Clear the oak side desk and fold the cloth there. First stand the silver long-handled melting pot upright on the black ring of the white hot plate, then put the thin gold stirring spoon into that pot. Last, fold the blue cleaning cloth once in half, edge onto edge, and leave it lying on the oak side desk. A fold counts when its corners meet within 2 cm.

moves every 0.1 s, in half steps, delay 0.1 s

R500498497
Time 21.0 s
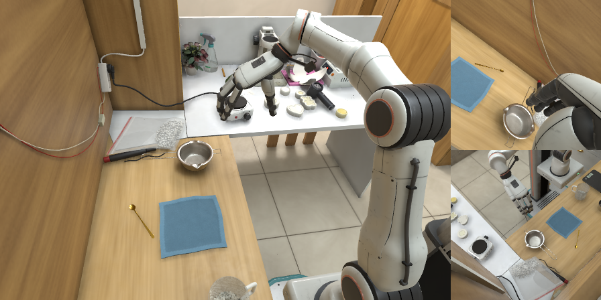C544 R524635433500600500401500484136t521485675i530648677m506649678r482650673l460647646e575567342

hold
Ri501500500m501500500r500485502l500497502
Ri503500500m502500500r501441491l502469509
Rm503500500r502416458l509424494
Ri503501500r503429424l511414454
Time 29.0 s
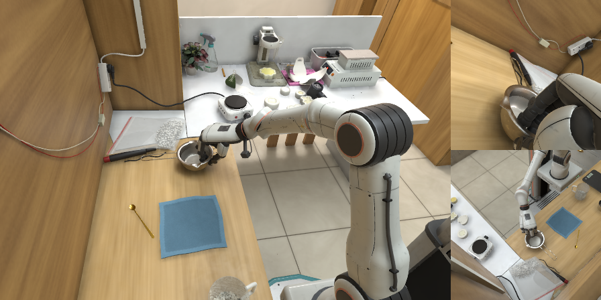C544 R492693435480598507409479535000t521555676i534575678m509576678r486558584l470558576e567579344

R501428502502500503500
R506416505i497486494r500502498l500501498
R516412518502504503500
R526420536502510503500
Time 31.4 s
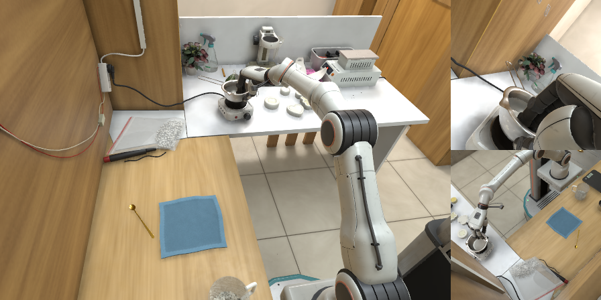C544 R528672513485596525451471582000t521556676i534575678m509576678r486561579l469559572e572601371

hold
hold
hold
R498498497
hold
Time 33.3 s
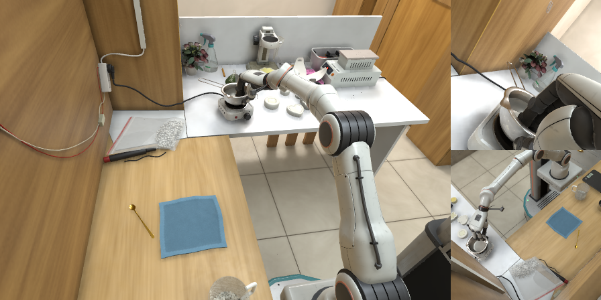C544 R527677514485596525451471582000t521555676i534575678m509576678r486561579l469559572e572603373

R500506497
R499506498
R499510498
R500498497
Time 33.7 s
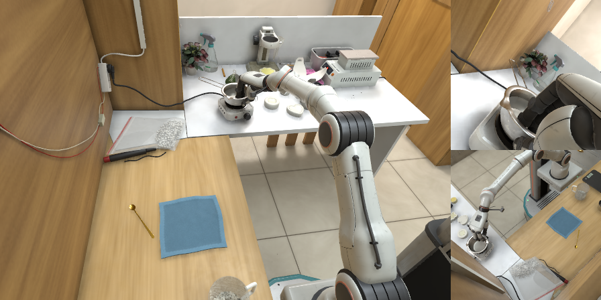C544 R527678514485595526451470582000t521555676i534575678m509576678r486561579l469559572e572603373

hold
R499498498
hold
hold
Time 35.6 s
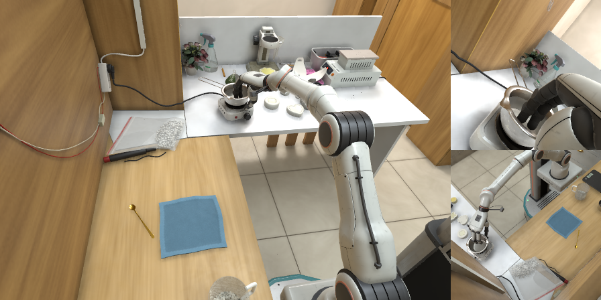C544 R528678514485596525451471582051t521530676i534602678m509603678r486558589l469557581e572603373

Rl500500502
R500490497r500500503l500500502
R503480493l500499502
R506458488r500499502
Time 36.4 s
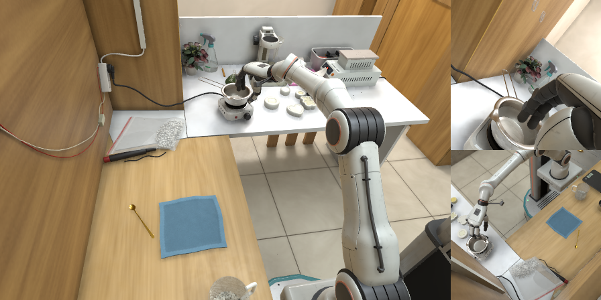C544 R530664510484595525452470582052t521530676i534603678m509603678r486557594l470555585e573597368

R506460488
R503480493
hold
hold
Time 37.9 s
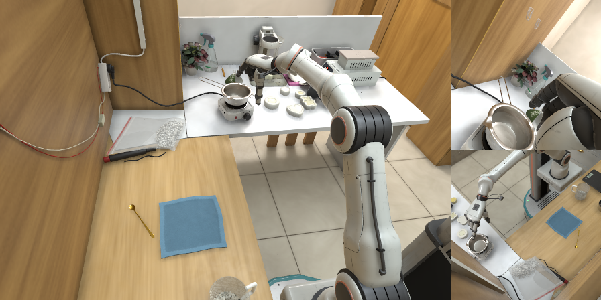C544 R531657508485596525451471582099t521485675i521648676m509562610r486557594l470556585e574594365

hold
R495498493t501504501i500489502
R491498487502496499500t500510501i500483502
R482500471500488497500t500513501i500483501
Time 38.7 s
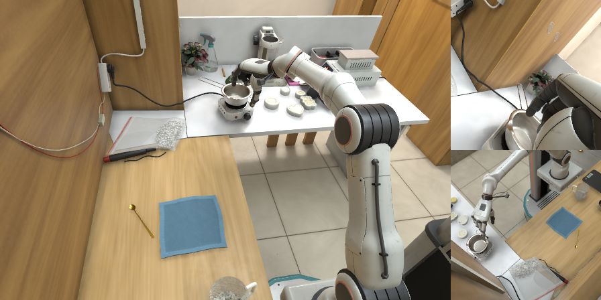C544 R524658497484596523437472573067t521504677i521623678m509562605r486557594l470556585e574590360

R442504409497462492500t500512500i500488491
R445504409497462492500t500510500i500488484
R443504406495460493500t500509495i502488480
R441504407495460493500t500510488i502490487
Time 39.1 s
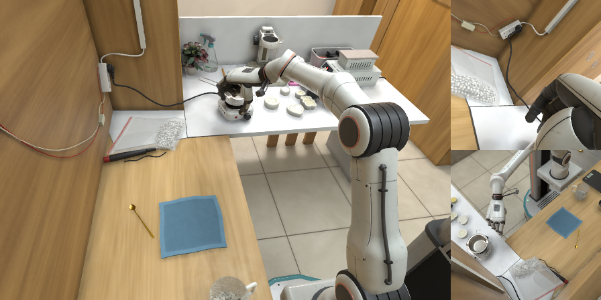C544 R511659477485597518418477553044t521518676i522605666m509562605r486557594l470556585e572584353

R443506410495462493500t501509484i502490494
R444506407495462493500t500504490i501491499
R443504406495462493500t502506489i501495500
R443504406497462492500t502511493i501496500
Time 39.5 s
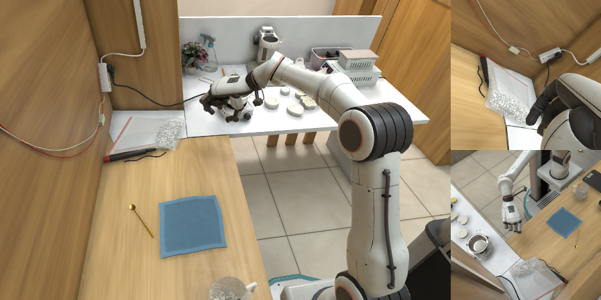C544 R499660457486598512406483528028t522528661i524593657m509562605r486557594l470556585e569581348

R441506407497462492500t502511494
R442508409494462492500t501509498i500498500
R442512409494464492500
R443512410495464493500t500502500
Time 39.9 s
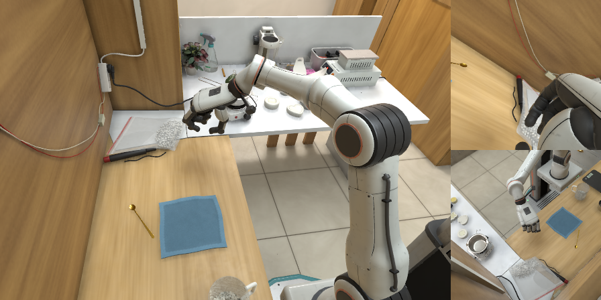C544 R486662437489599508401489500014t524541654i525590657m509562605r486557594l470556585e566580344

R444514407497464495500t500501500
R445518409498466494500t500502500
R443520410497468492500t500500499i500497499
R445522412495470493500t500501500i500499500
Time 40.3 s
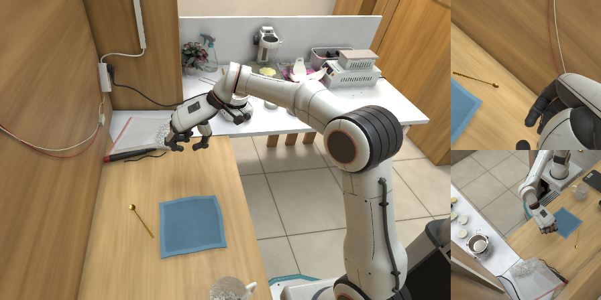C544 R474666417493600505403494475012t524543654i525590657m509562605r486557594l470556585e561579341

R445528412497470495500t500501500i500498499
R447532412497472495500i500501500
R448536414497474495500
R450540416498476497500
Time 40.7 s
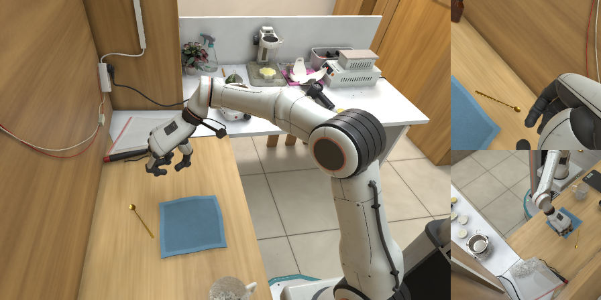C544 R462673398497600502411498454011t524544654i525590656m509562605r486557594l470556585e554581339

R449546418498478497500
R453554423499482498500
R455560426499488498500
R464562435500492500500
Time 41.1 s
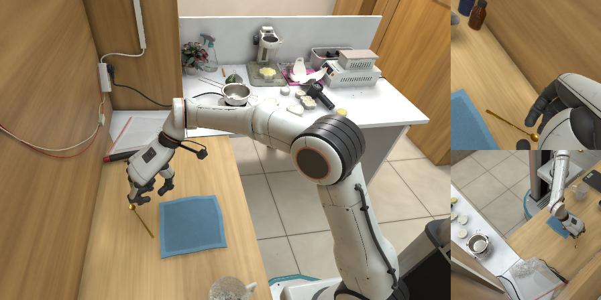C544 R450684380500600501419500441011t524544654i525590656m509562605r486557594l470556585e546583338

R470558448498494501500
R478548462
R487532478
R496518488
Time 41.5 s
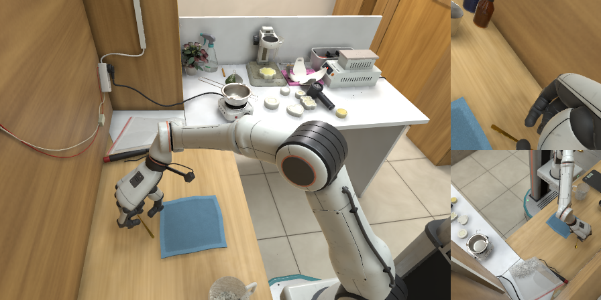C544 R444696370501600500422501438011t524544654i525590656m509562605r486557594l470556585e539587337

hold
R502498499501500502500
hold
hold
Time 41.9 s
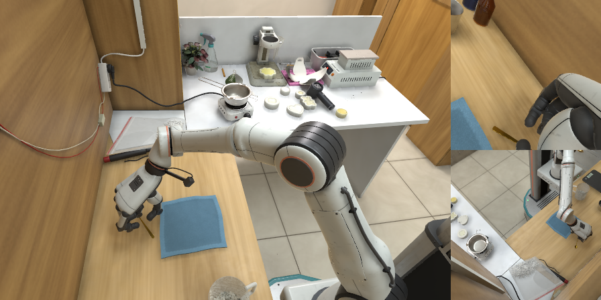C544 R444698369500600500422500438011t524544654i525590656m509562605r486557594l470556585e539587336

hold
hold
R503498500
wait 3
R504500499
R504504499
R504508499
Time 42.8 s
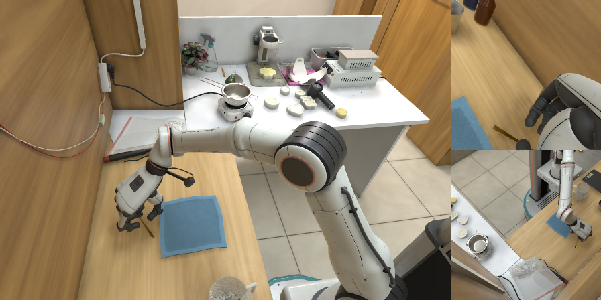C544 R444698369500600500422500438011t524544654i525590656m509562605r486557594l470556585e539587336

R504508499
R506508498
R506508498
R503508498
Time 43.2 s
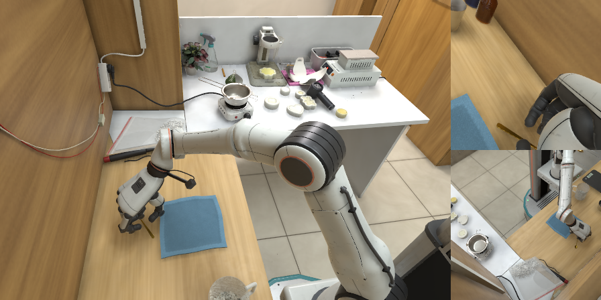C544 R445700369500600500422500438011t524544654i525590656m509562605r486557594l470556585e539587337

R502508499
R502508499
R503508500
R503508500
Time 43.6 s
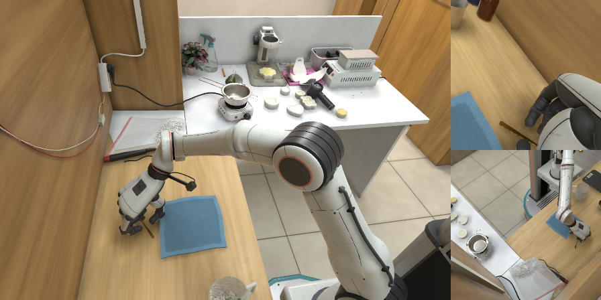C544 R445703369500600500422500438011t524544654i525590656m509562605r486557594l470556585e538588337

R502508499
R502510499
R503510498
R502498499
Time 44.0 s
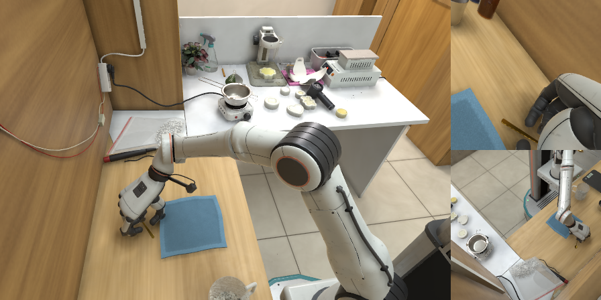C544 R445705369500600500422500438011t524544654i525590656m509562605r486557594l470556585e538588338

Ri499500501
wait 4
Ri500499501
Rt500504500i500495500
hold
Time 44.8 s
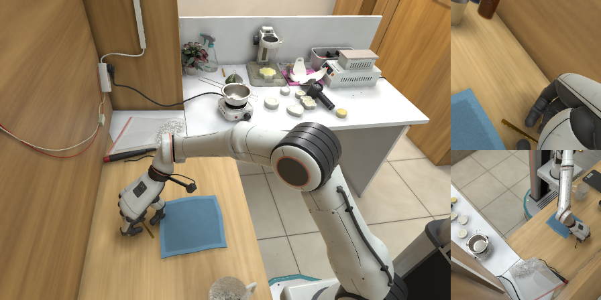C544 R445704369500600500422500438010t524544654i525590656m509562605r486557594l470556585e538588338

Rt500504500i501495500
Rt500503500i501495500
hold
Rt500502500i500495500
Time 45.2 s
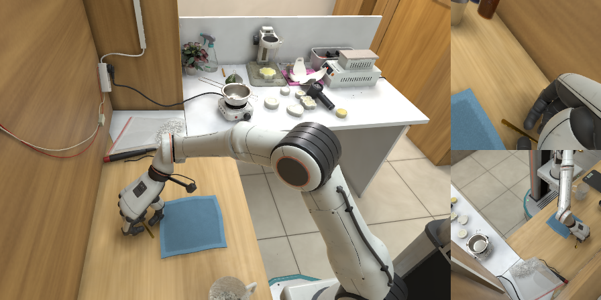C544 R445704369500600500422500438003t524549654i526583656m509561605r486557594l470556585e538588338

Rt500503500i500495500
R503498498t500503500
Rt500504500i500495500
Rt500504500i501495500
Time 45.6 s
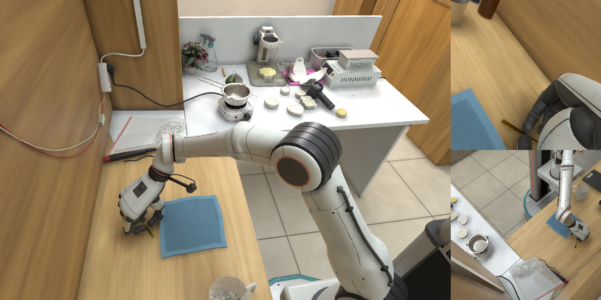C544 R445704369500600500422500438000t524552654i526579657m509561605r486557594l470556585e538588338

Rt500504500
Rt500504500
R502500499t500501499i500498499
Rt500503497i500496497m500500497r500500497l500500497
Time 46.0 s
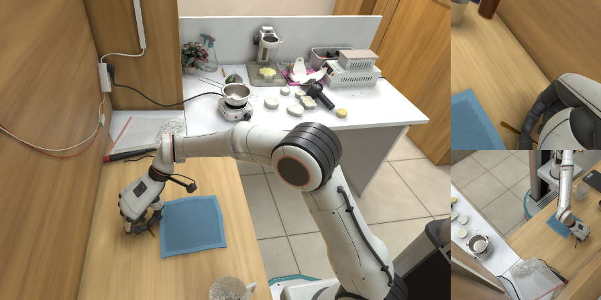C544 R445704369500600500422500438000t524554655i527576657m509561605r486557594l470556585e538588338

Rt501506496i501494496m500500495r500500496l501500496
Rr500500496
R502498499i501494497m500500495r500500496l501501496
R502494499m500500496r499500496
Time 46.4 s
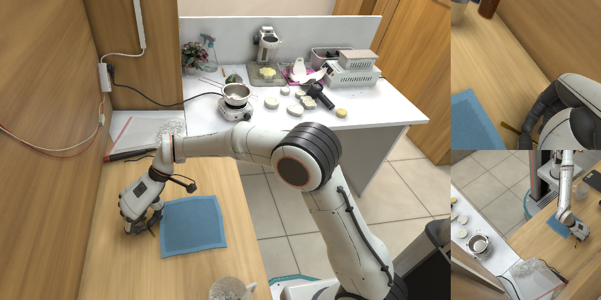C544 R445704369500600500422500438000t524554654i527576656m509562600r486557590l470556581e538588338

R502488499m500500496r499500496l501501497
R500480500m500500496r500501496l500501497
R503474500m500500496r500501496l500501497
R503466500m500500496r500501496l500501497
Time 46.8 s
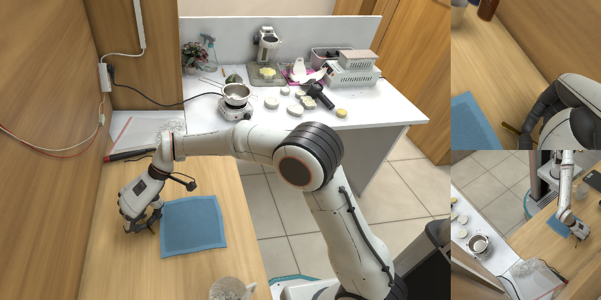C544 R445702369500600500422500438000t524554655i526576656m509562595r486557585l470557576e538588337

R502456499m500501496r499501497l500501497
R502440499
R502426499m500502498r500502498l500501498
R503410505498502501500
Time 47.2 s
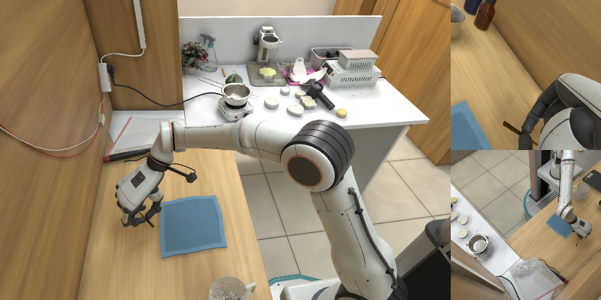C544 R445691369500600500422500438000t524554655i526576656m509563590r486558581l469559573e541585335

R506404513497506500500
R514404530497512502500m500500499r499502499
R520412545493520505500
R528428564492526506500
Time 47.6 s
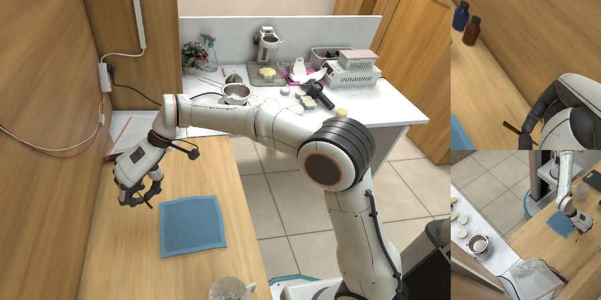C544 R447671374498600499418498443000t524554655i526576656m509564589r486560580l469559572e547580332

R532448573491532509500
R535466576491534509500
R535476576491534509500
R533482577491534509500
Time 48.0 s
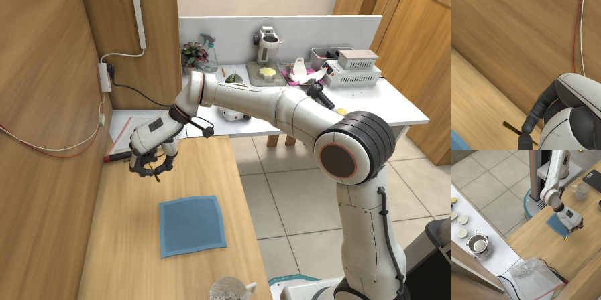C544 R454660390491599493407489466000t524554655i526576656m509564589r485561580l469559572e554578334

R535484576494534509500
R535486576494534509500
R533486574493532507500
R533486574493532507500
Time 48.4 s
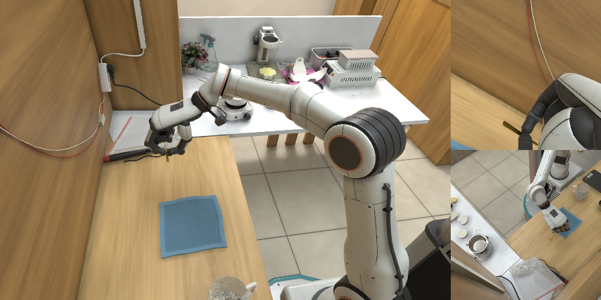C544 R460657407482598490402481491000t524554655i526576656m509564589r485561580l469559572e559578336

R535484576494534509500
R535484573494536509500
R533484574494534509500
R533484574494534509500
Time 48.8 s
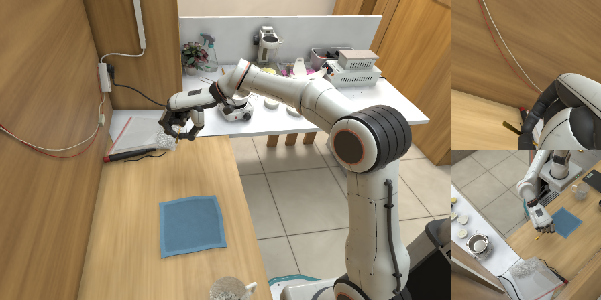C544 R467654424473596489405475518000t524554655i526576656m509564589r485561580l469559572e563578339

R532486573493534507500
R532486573493534507500
R533484574494534509500
R532484573494534509500
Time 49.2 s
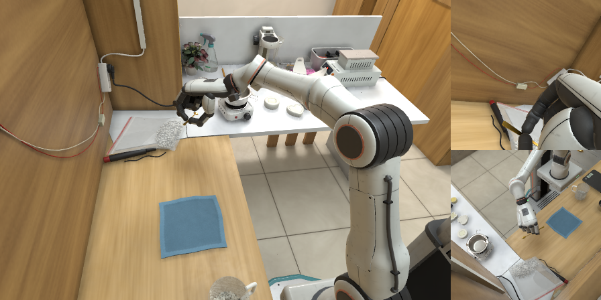C544 R474650441464593491414471543000t524554655i526576656m509564589r485561580l469559572e565579343

R532484573494536509500
R532486573494536509500
R532486573493534507500
R533488577493534507500
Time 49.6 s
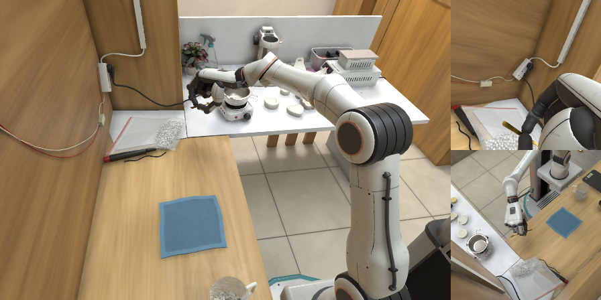C544 R481647458456590496431469566000t524554655i526576656m509564589r485561580l469559572e567580345

R534488582496534508500
R537490587496534508500
R538494591495532506500
R536498592495530506500
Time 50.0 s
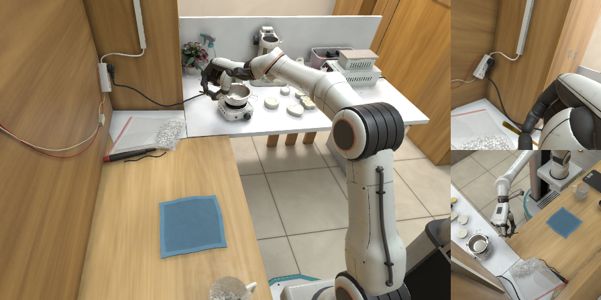C544 R489645477450587502451470582000t524554655i526576656m509564589r485561580l469559572e568584351

R537502594496526505500
R537506594499522506500
R536512592499518506500
R534516586500514503500
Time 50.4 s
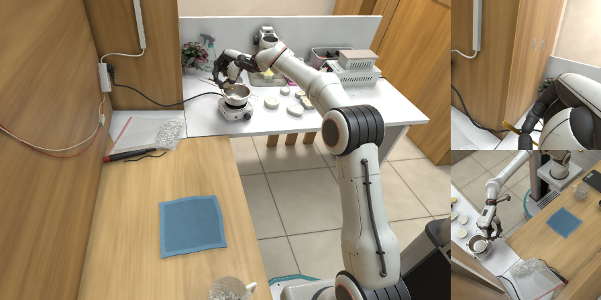C544 R498646498447585507468473591000t524554655i526576656m509564589r485561580l469559572e568593363

R530516580501510502500
R523516567501506502500
R517514552
R511510536503502500500
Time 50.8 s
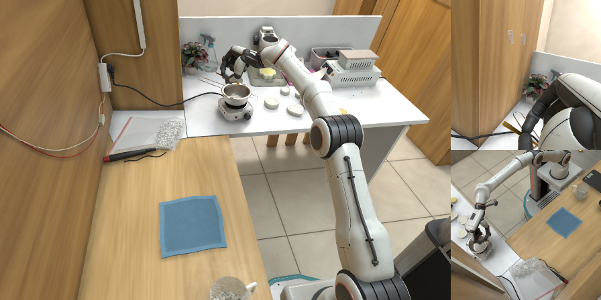C544 R504650514447584509474474593000t524554655i526576656m509564589r485561580l469559572e569609376

R508506521
R501502509
hold
R499498498
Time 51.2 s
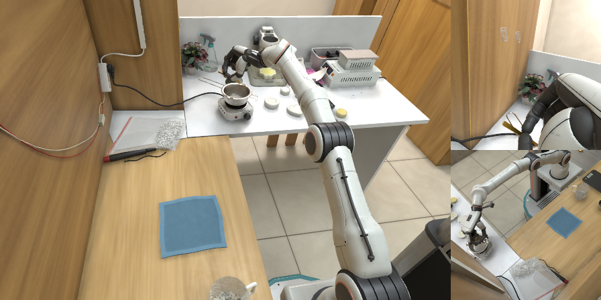C544 R506651519446584510474473593000t524554655i526576656m509564589r485561580l469559572e569618382

hold
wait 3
R497498495
hold
hold
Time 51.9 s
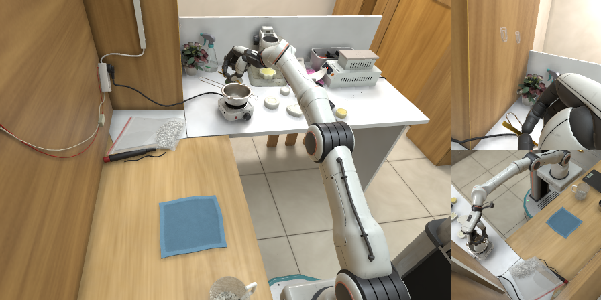C544 R506651519446584510474473593000t524554655i526576656m509564589r485561580l469559572e569618381

hold
R500506497
R502516496
R501532494
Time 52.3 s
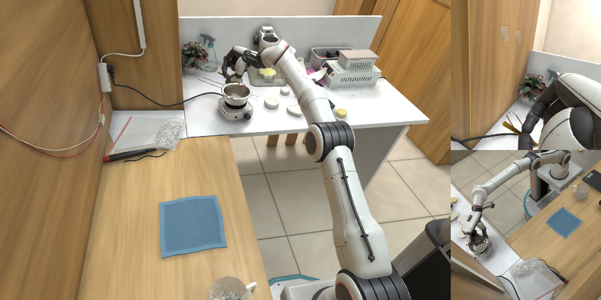C544 R506652519447584510474473593000t524554655i526576656m509564589r485561580l469559572e569617381

R499542496
R500550497
R500548497502502499500
R500540497
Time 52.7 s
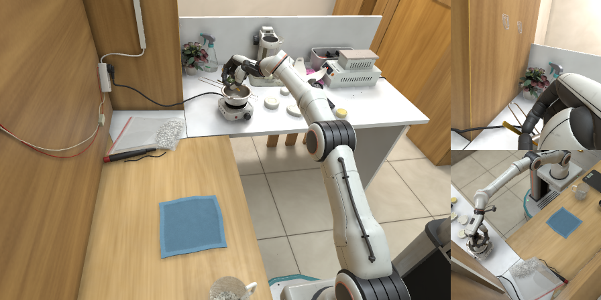C544 R506662518447584510474473593000t524554655i526576656m509564589r485561580l469559572e569616381

R499528498
R500522497t502508496i501495498
R500516497
R499506498
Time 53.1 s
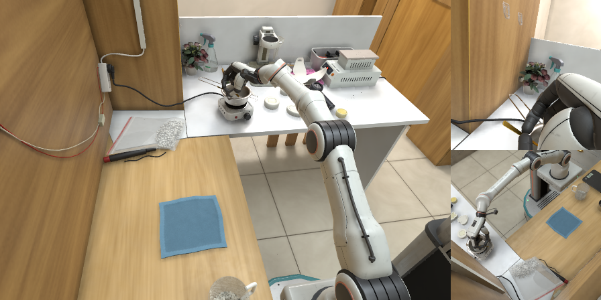C544 R506669518447584511475472593000t524554654i526576657m509564589r485561580l469559572e569616380

hold
hold
hold
R500496497t501503498i501497498
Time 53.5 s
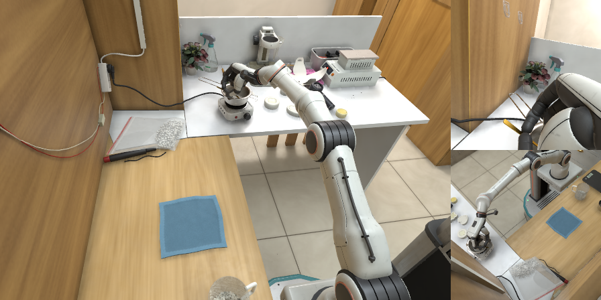C544 R506669518447584511475472593000t524554654i526576657m509564589r485561580l469559572e569616381

Rt500499500i500499500
R500494497i500501500
Rt500498500i500502500
R500494497t500497500i499505500m500500502r500499501l500499501
